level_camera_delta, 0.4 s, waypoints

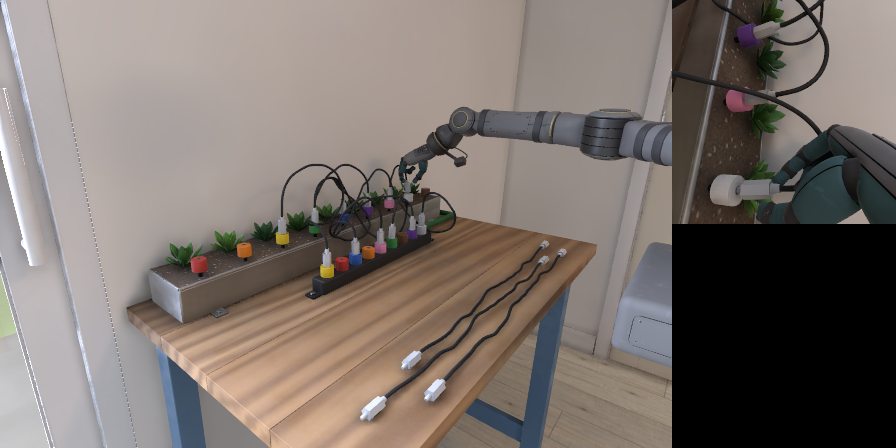R 202 219 1103, -6 85 52, -100 -6 -2, 9, tips 12 24 104, 13 55 105, 5 36 63. Base. Camera 354, 0 30 95, 100 1 0

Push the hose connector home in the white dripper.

R496498500500500501493t500505500i500494500m500501499 B501500500
